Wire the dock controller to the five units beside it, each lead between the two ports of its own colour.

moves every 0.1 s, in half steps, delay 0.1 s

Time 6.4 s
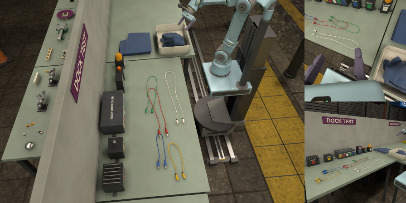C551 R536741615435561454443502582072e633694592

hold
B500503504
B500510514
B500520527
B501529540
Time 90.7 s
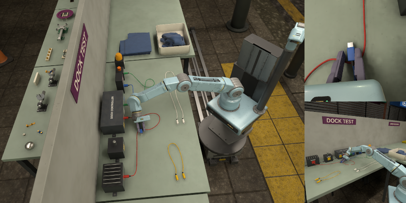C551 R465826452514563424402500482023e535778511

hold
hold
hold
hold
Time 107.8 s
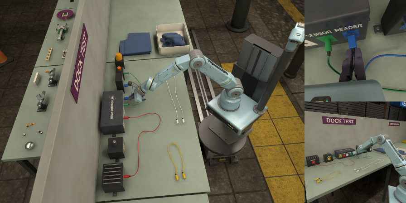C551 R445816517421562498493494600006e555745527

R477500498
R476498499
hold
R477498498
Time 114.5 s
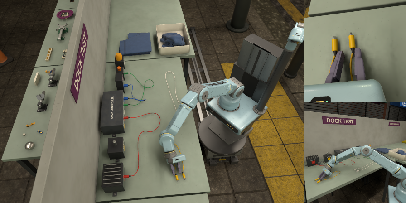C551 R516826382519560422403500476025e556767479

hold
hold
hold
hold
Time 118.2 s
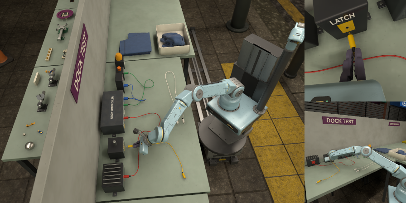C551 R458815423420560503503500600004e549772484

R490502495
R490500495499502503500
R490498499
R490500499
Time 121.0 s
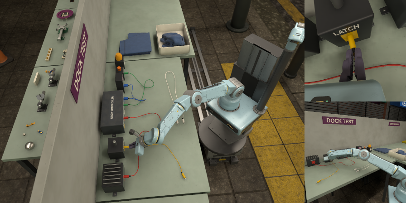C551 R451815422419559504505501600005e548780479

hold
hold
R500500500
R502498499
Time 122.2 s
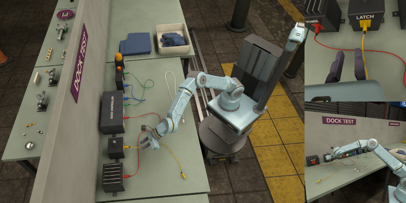C551 R469803418420555477473500596025e553756496

R561500465492448513500
R564504466490446511500e486496552
R566506466491446508500e472512556
R570508464495444503500e468520550
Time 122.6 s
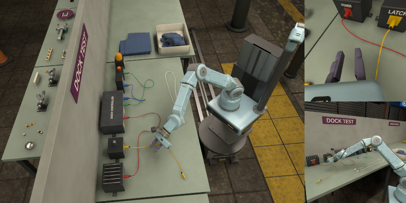C551 R483803411430545445438500579025e554750506

R571506463500442500500e479512530
R570508464503442498500e499498506
R568510465507444496500
R569510467513448494500
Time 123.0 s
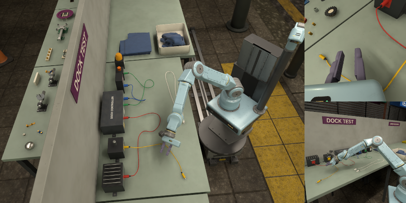C551 R499805404459545421411500546025e551752512

R567512471517448496500
R565516472518446498500
R555524474517448496500
R547526474513454498500e489530462
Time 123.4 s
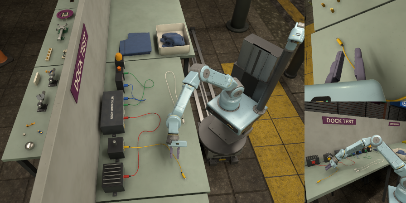C551 R515808397497557418400499504025e558748502

R535526477510462501500
R523524480506468501500
R516520485502478499500
R506514491500488500500
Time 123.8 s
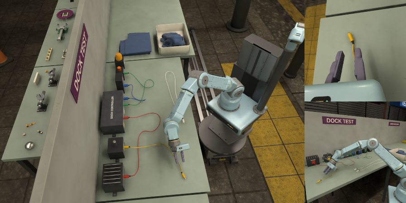C551 R522814392518562424403500477025e556754494

R502504496500494500500
hold
hold
hold
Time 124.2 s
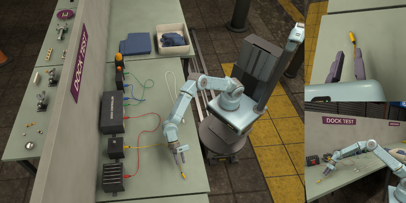C551 R522815391521563425404500473025e554757493

R501510490500490500500
R501522483498482501500
R502534475498476501500
R506536470500474500500
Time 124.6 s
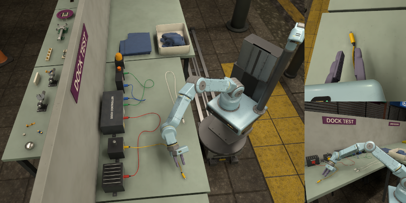C551 R522818389528562427407500464025e553761490

R509538473500484500500
R511532483
R510520493
R507514496
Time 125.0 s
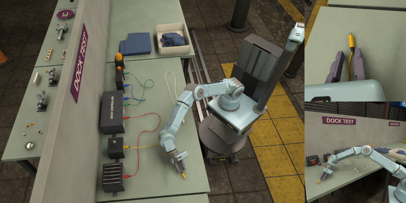C551 R524825384535562430411500455025e550770484

R503506498
hold
hold
R502502499502500499475
hold
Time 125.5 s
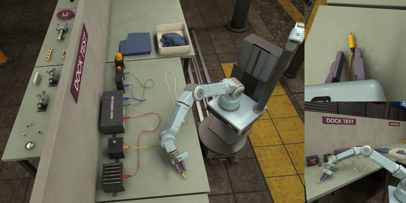C551 R524826384535562430410500455025e550771484

hold
hold
hold
hold
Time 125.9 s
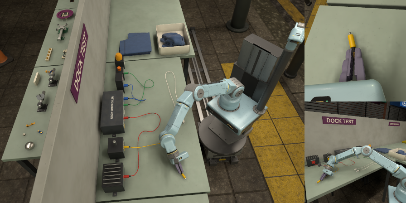C551 R525826383535562430411500455005e550771483

hold
hold
R498482501500510500500
R493458504500520500500
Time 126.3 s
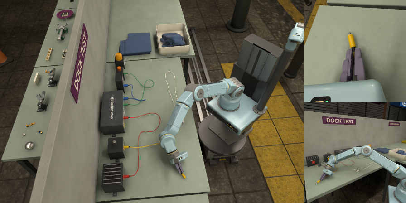C551 R525826383535562430411500455005e550771483

R484438515497532499500
R473438528496542498500
R459442543493550497500
R451454556490552499500
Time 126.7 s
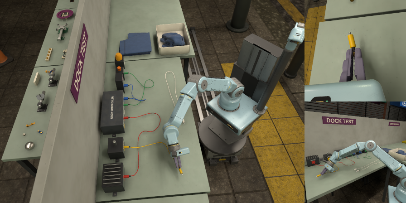C551 R520813388515560422402500481005e555758490

R442468569488554500500e507452577
R439478578489554502500e499466582
R433486584491554501500e490480583
R433492587492552503500
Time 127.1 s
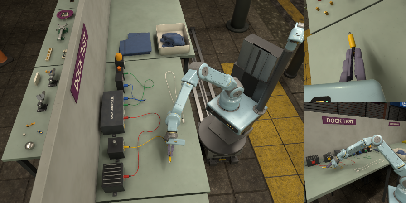C551 R509807401486554417401500517005e557748506

R430494591495552503500
R430498594497554502500
R432500593500554500500
R432502593503554498500
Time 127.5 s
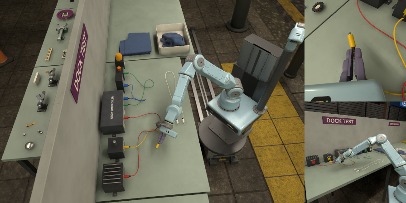C551 R493806423450550429419501558005e553747523

R435504590507554496500
R433506594507554493500e528474484
R436506592508554490500e522482479
R437510589508554490500
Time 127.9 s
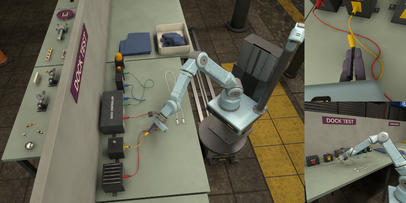C551 R480807441431554452444501583005e558742524

R440512580505552490500
R438518574505552490500
R442528550504546492500
R446534523502540496500
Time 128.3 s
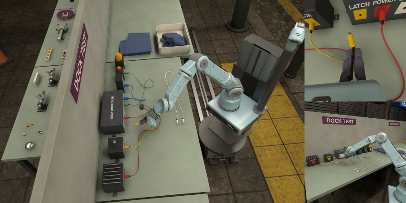C551 R465810461422562488485500599005e558743519

R449528507502528499500
R456516498500516500500
R470506498
R484502498
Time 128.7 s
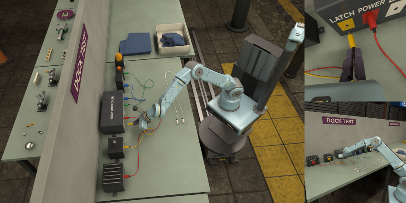C551 R456815463422563502503500600005e551752512

hold
R499500498
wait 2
R497502499501500502500
R493502497501500504500
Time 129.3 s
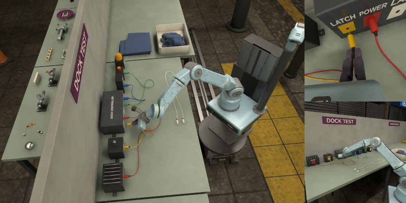C551 R454815463422563502503500600005e550754511

R491504494499500506500
R491502497
R489502498501500502500
R490500499
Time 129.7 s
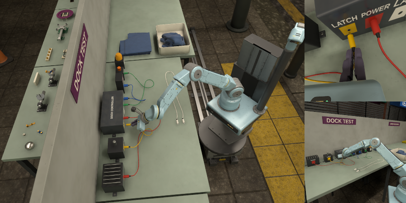C551 R452816462420560502503501600005e549755510

R492500498
R490498499
R487500499
R486500500
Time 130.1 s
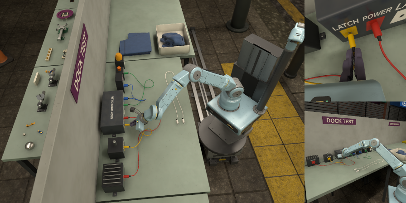C551 R451816461420560503503500600004e548756510

R484500501
R481502503
R478502503499500503500e487516506
R476502504
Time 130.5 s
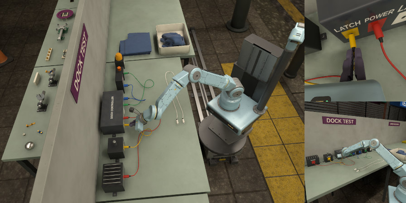C551 R450816461421561503503500600004e547757509

R476502504
R473502503
R468502502
hold
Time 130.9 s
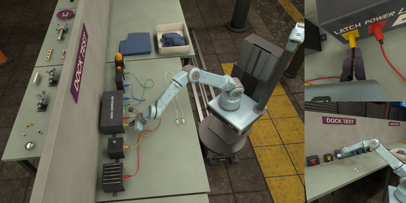C551 R449816461421561502503500600004e546759510

R497504499500500500500
hold
hold
hold
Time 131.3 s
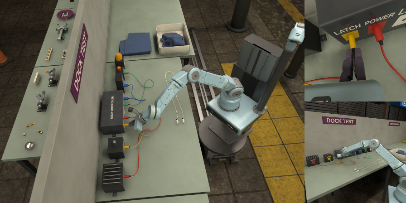C551 R449816461421561503503500600005e546758510

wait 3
R500504500
hold
hold
R500504500501500497519
